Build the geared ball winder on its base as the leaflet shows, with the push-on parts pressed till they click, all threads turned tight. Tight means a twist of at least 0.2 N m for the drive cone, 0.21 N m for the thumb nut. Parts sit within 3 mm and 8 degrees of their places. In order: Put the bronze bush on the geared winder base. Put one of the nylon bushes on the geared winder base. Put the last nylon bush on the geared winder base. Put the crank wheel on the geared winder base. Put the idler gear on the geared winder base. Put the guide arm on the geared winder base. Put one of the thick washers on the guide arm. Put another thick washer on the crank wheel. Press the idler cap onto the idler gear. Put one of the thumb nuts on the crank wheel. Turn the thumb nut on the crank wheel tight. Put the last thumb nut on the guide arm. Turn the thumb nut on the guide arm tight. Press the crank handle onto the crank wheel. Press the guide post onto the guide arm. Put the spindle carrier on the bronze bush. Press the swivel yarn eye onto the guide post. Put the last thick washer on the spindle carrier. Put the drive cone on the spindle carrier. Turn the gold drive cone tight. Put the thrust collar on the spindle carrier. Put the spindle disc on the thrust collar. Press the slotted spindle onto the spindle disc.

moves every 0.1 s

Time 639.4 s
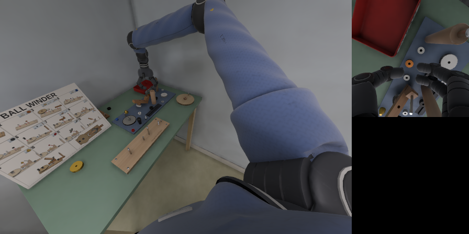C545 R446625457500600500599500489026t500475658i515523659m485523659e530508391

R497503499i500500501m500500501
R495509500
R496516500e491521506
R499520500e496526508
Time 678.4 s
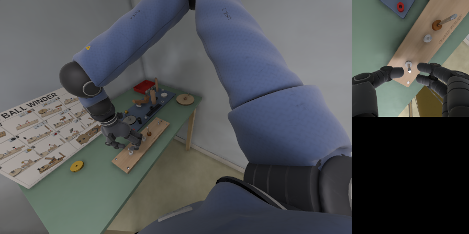C545 R444623328510600501600490500027t500475659i515524660m485524660e516490381

R516468525500522500500e547487504
R524480538500531500500e558500511
R529491546500535500500e563509515
R531496548500536500500e562513513
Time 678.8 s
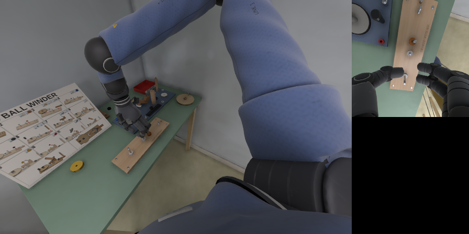C545 R454615344507600496590492456027t500475659i515524660m485524660e538488384

R531499548501536500500e560515510
R531500547501536500500e558515507
R531499547502536500500e555515504
R532499548502536500500e552515501
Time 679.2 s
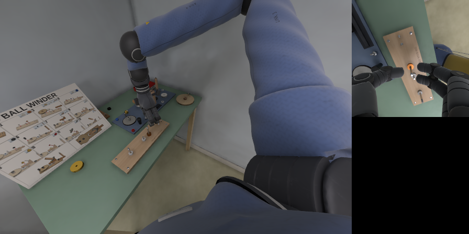C545 R467615365503600494555493417027t500475659i515524660m485524660e563494386

R532500548502535499500e549516500
R532499548502536499500e545515498
R531499548502536499500e542515497
R531499548502535499500e539514496
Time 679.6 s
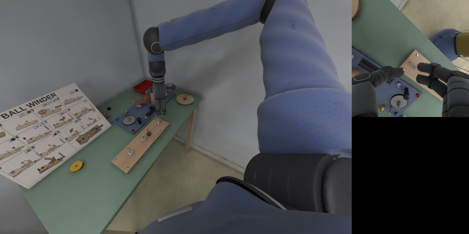C545 R481615386500600494504494400027t500474659i515524660m485524660e583500385

R531499548502535499500e535513495
R531499548503536499500e531512495
R531499548503536499500e527512495
R531499547502535498500e523512496
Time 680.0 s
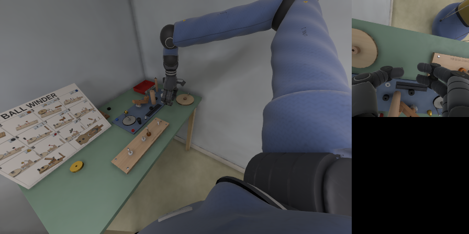C545 R494615407498600496453495412027t500474659i515524660m485524660e597505383

R531499548502535498500e519512497
R531499548502536498500e513502495
R531498548502536498500e508496495
R530498547502535498500e506499497
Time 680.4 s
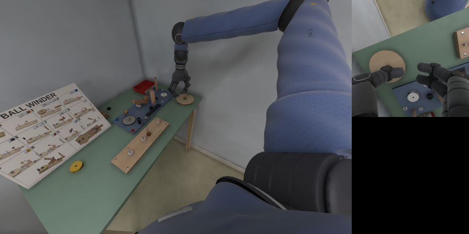C545 R508615427498600497415497448027t500474659i515524660m485524660e603506380

R528501543502535498500e503506501
R524506539502534498500e501511504
R518515530502528498500e498514506
R513524520502520498500
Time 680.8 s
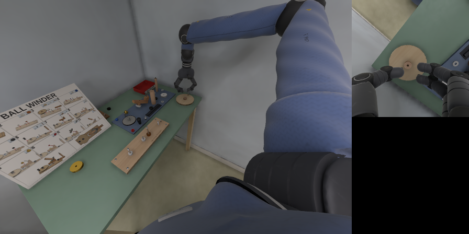C545 R518620443499600499400499490027t500474659i515524660m485524660e604510381

R506526509501511499500
R501522502
R499515499
R500509499
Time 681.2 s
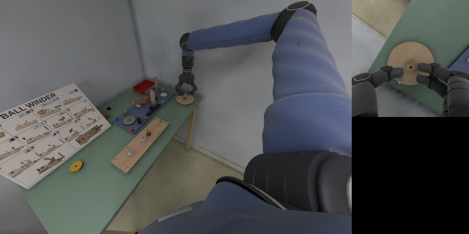C545 R519629444500600499400500497027t500474659i515524660m485524660e604515383

R499504499
hold
hold
R500498498
hold
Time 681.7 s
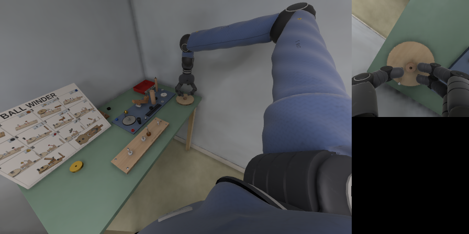C545 R519630445500600499400500496027t500474659i515524660m485524660e604516383

hold
hold
hold
R500504499
R500510500
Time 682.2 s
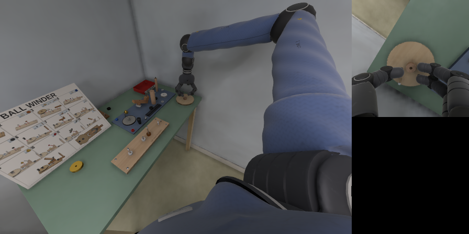C545 R519631445500600499400500496027t500474659i515524660m485524660e604516383

R500515500e496507504
R500515500501500500500
R500512499
R500508498
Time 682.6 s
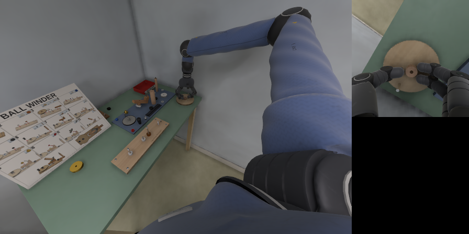C545 R519638445500600500400500496027t500474659i515524660m485524660e603519384

R500504498
hold
hold
hold
Rt500506500i500495500m500495500
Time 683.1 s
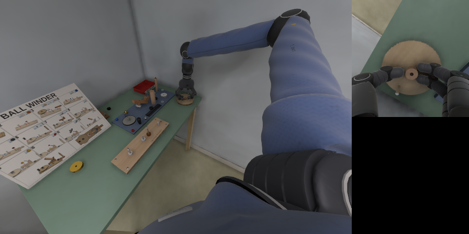C545 R519639445500600500400500496027t500475659i515524660m485524660e604520384

hold
Rt500506500i500495500m500495500
Rt500499500i500495500m500501500
Rt500502498i500498499m500496498
Rt500507495i500495497m500492496
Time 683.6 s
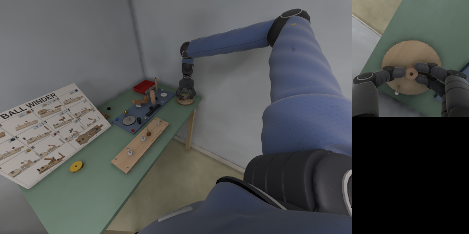C545 R519639445500600500400500496018t500479658i515518660m485521660e604520384

Rt500509494i500494496m500490495
Rt500507497i500496498m500493497
Rt500507497i500495498m500492497
hold
hold
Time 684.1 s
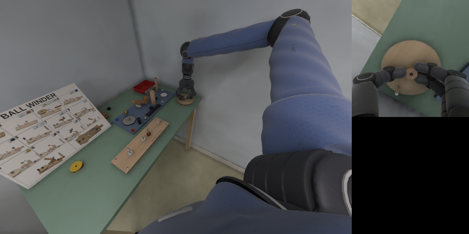C545 R519639445500600500400500496017t500480658i515517659m485521660e604520384

R499491499
R499483499
R499473499
R499466498500499499500e498484496
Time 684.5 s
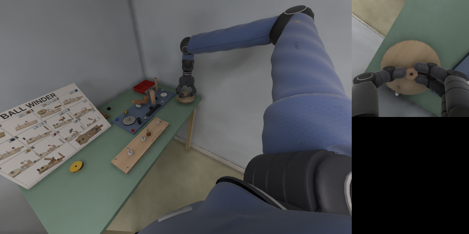C545 R519632445500600500400500496017t500480658i515517659m485521660e604518383

R497458496500497499500t500508496m500491496
R493454491500493500500t500509496i500493497m500490496
R485461477500482500500t500510495i500493496m500489495
R476471463500470500500e493481496
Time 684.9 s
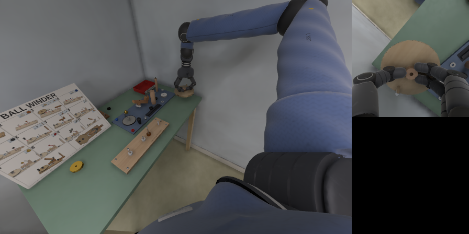C545 R515616438500600501403500477016t500480658i515517660m485521661e605509380

R469484452499464499500t500511495i500492496m500488494e490483498
R465493448499464500500e488487500
R465498446499464500500
R466499446499464500500
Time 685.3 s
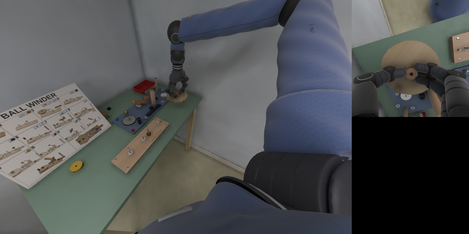C545 R503613420500600501423501436016t500480658i515517660m485521661e601502380

R465498446499463501500
R465498446499463501500e479489503
R465498445499464501500
R464498445499464500500
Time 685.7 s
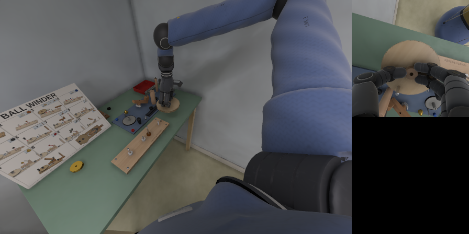C545 R487613395500600501473501404016t500480658i515517660m485521661e591497381

R464498446499464500500e469490505
R464499446499463501500e466489504
R465498445499463501500e464489503
R465498445498464501500e461490503
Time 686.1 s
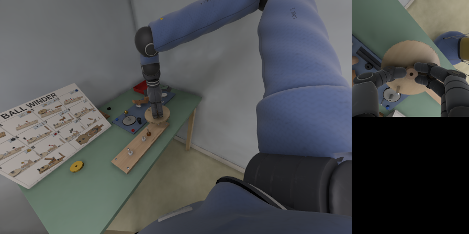C545 R473613373501600501526501404016t500480658i515517660m485521661e576491383

R464498445498464501500e458491502
R465498446499463501500e455490500
R465499445499463501500e452491498
R465499446499464501500e451491497
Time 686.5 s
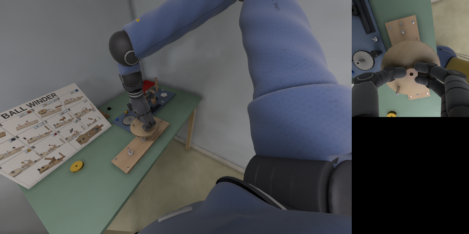C545 R460613354500600501567500426016t500480658i515517660m485521661e555485382

R467499449499464501500e452493495
R470498453499464500500e455493494
R474499459499464500500e461495493
R478500465499464501500e467497494
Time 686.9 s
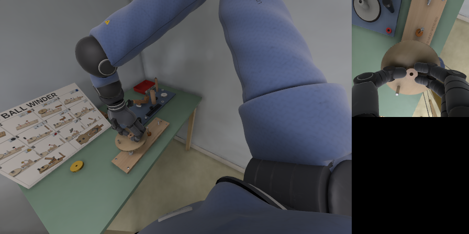C545 R447613333501600501597499477016t500480658i515517660m485521661e534481379

R484505474499470501500e474501497
R488509481499478501500e480505500
R493510489499487501500
R497508495
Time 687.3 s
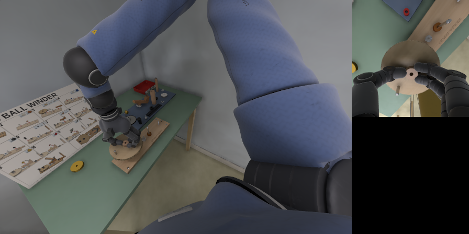C545 R443617327501600500600499505016t500480658i515517660m485521661e524481378

hold
R500500499
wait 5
R500499499
Rm500487493
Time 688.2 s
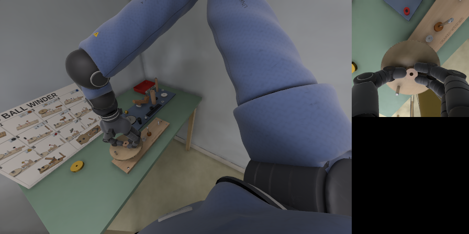C545 R443619327500600500600500505016t500480658i515517660m485521661e524483379

hold
R499499498
hold
hold
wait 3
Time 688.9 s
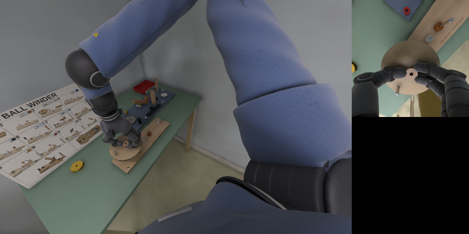C545 R442619327500600500600500505016t500480658i515517660m485521661e524483379

R500504500499500501500
R499508501498500502500
R500508500
R499504500
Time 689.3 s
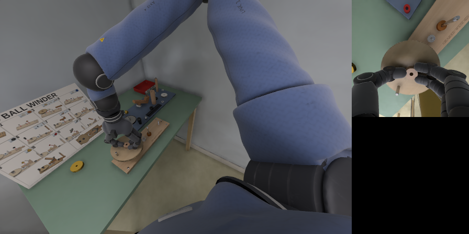C545 R442622327498600498600502505016t500480658i515517660m485521661e525486381

R499503498
R499502498
R500502498
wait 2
R500500498
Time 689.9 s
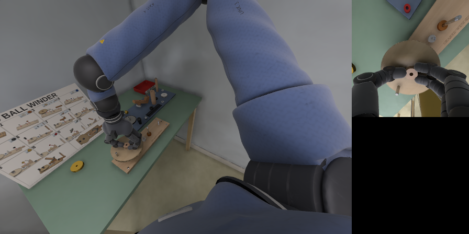C545 R442622327498600498600502505016t500480658i515517659m485521660e525487381

R500498498
hold
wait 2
R500500499
R500502499
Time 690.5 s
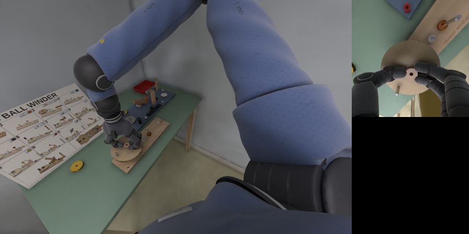C545 R442622327498600498600502505016t500480658i515517659m485521660e525487381

R500503499
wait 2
R500501499
R500500500
hold
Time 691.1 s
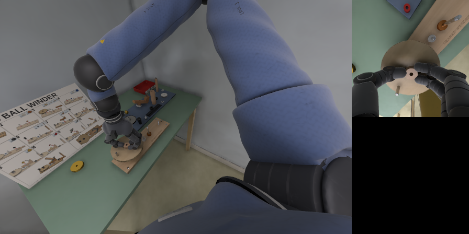C545 R442622327498600498600502505016t500480658i515517659m485521660e525487381

R499500499
hold
R498500498
R499500497
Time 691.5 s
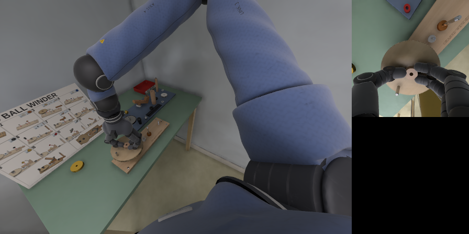C545 R442622327498600498600502505016t500480658i515517659m485521660e525487381

R500500497
R501500497
hold
R501500498
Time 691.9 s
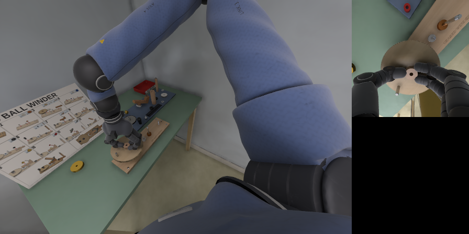C545 R442622327498600498600502505016t500480658i515517659m485521660e525487381

R501500499
R501500500
R500500501
R499501500e501501500
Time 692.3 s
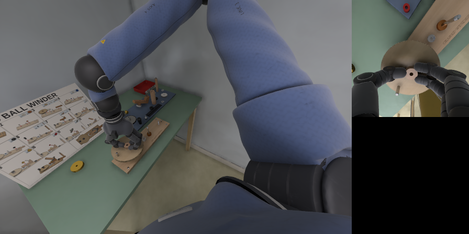C545 R443623327498600498600502505016t500480658i515517660m485521660e525487381

R498501498e500501500
Re500502501
Rt500510495m500486492
R499499498
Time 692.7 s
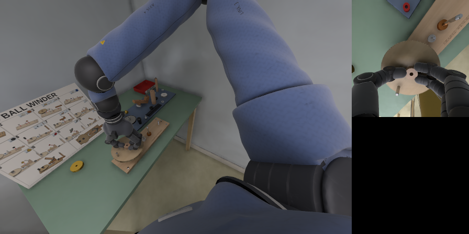C545 R442623327498600498600502505016t500480658i515517660m485521660e524487381

hold
hold
R498498498502501499500
R498499498503502497500
R498501498
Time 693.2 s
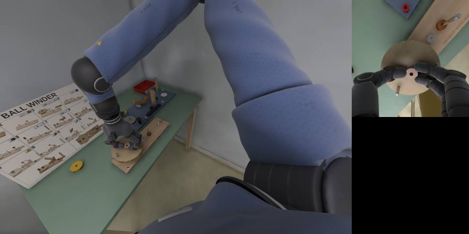C545 R442623327499600499600501504016t500480658i515517660m485521660e521486380

R498504498501500499500
R499507498
R499509498
R499511498
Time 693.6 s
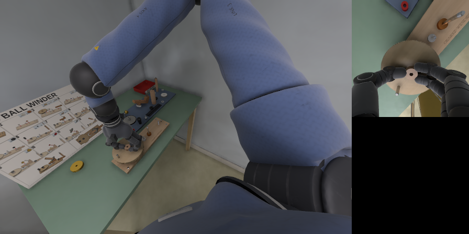C545 R442626327501600500600499503016t500480658i515517659m485521660e519487380

R499514499e494509503
R499517499t500511495i500491496m500488496e493511504
R499511498
R499506498
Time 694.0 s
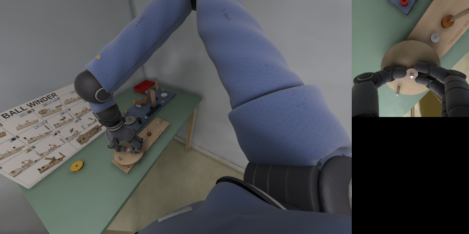C545 R442632327502600500600498504016t500481658i515518660m485521660e516491381

R499504498
R499502498
hold
hold
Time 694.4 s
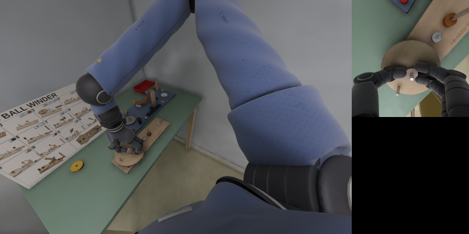C545 R442633327501600501600499504016t500481658i515517660m485521660e516492382

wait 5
R500499499t500507497i500494497m500492497
Rt500501500i500499500m500498500
Rt500499500i500501500m500501500
Rt500497500i500503500m500503500
Rt500496500i500504500m500504500
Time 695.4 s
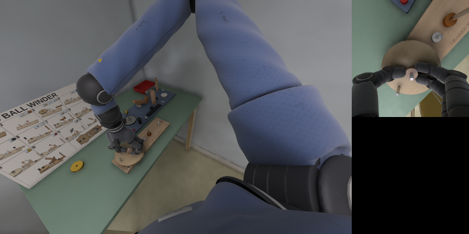C545 R442633327501600501600499504020t500478658i515519660m485523661e516492382

Rt500496500i500504500m500504500
Ri500503500m500504500
hold
Rm500503500
hold
Rm500501500
Rm500499500
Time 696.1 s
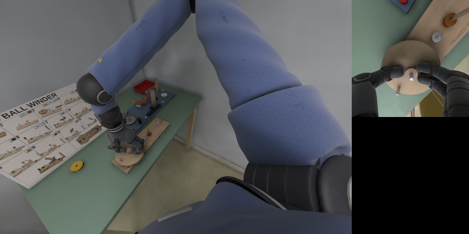C545 R442633327501600501600499503028t500475658i515523660m485527660e516492382

hold
hold
R499493498t500493500i500508500m500506500
R498485498t500490500i500512500m500508500
R499476498t500490501
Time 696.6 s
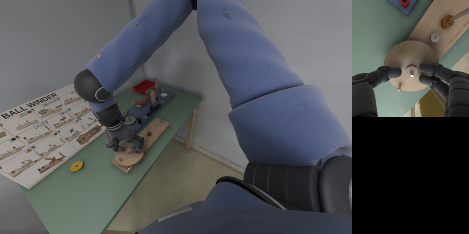C545 R442629327501600501600499503041t500468658i515530660m485532660e517490381

R500470498
R500463500t500498500e518476491
R500458504e522473489
R504459519500503500500e533478492
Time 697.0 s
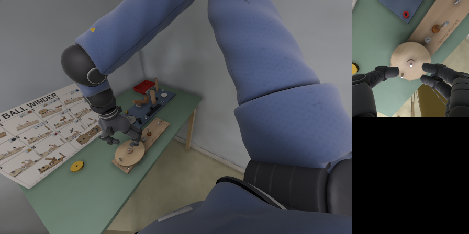C545 R443614328501600501600499503048t500464659i515534660m485535660e524480377

R508465535500506500500
R512479550500507500500
R514492558500507499500
R515499561500507499500e535509508
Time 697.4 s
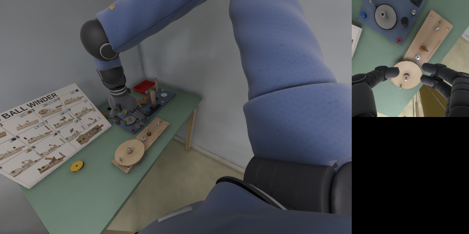C545 R448606350501600500600499493048t500464658i515535660m485535660e542478378

R514500560501507500500e532508506
R515500559501507500500e529509506
R515500559501507500500e525510505
R515500560501508500500
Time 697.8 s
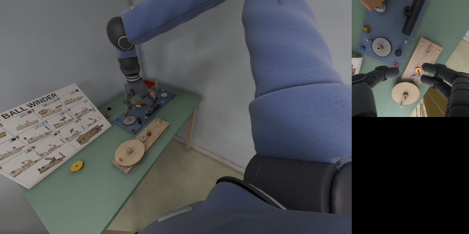C545 R455606376500600499598499482048t500464658i515535660m485535660e555482380

R515500561502508500500
R515499561502507499500
R515500561502507499500e510507504
R515500561502507500500e507507503
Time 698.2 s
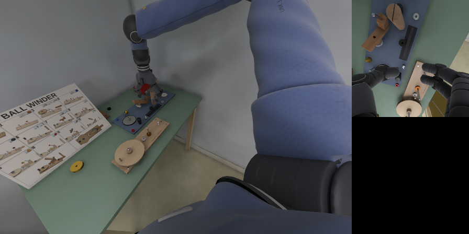C545 R460606399501600499596499473048t500464658i515535660m485535660e562485382

R515500560502507500500e505508504
R515500560501507500500e501510505
R515499561501507500500
R515499561502507499500
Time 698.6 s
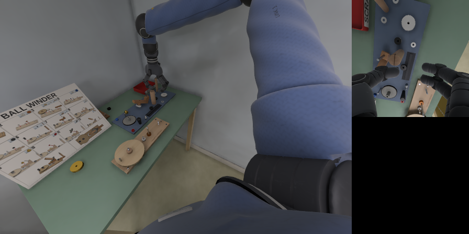C545 R468606428500600498592500462048t500464658i515535660m485535660e564489383

R515500560502508499500
R514504559502508500500
R514510556502507500500
R510523542502505500500
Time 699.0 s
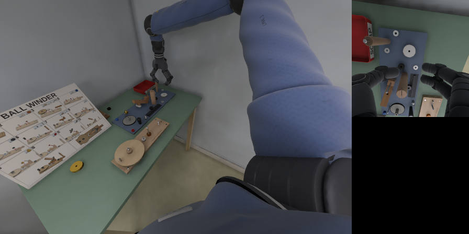C545 R474609453500600499588500452048t500464658i515535660m485535660e559494386

R506537524502504499500e494537516
R502541510
R500538502
R499530498
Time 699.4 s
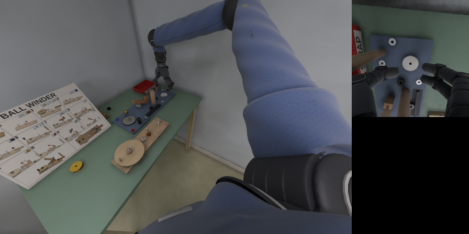C545 R476626457500600499587499450048t500464658i515535660m485535660e558506391

R499523497
R500515498
R500509498e501515505
hold
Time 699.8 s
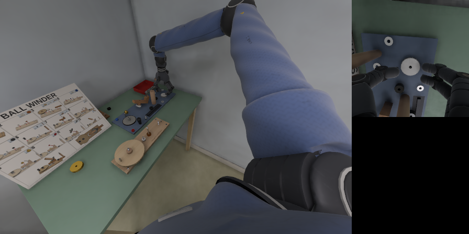C545 R476633457500600500587500450048t500464658i515535660m485535660e558512393

hold
hold
hold
R499498499
hold
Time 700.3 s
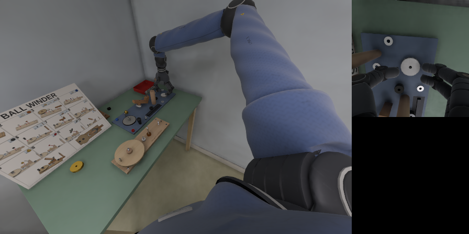C545 R475633457500600500587500450048t500464658i515535660m485535660e559512393

hold
hold
R499498499
hold
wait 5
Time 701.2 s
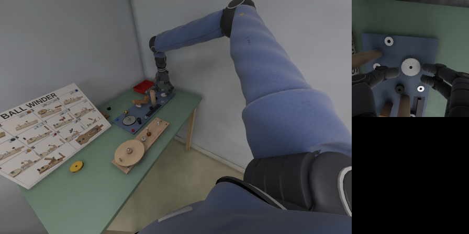C545 R475633457500600500587500450048t500464658i515535660m485535660e558512393

R501505499
R501513499
R501515499
R500512499
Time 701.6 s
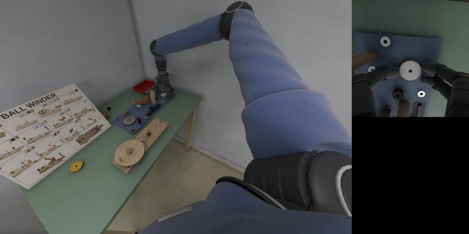C545 R476638457500600500587500450048t500464658i515535660m485535660e558515394

R500506499
hold
hold
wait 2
Rt500504500i500495500m500495500
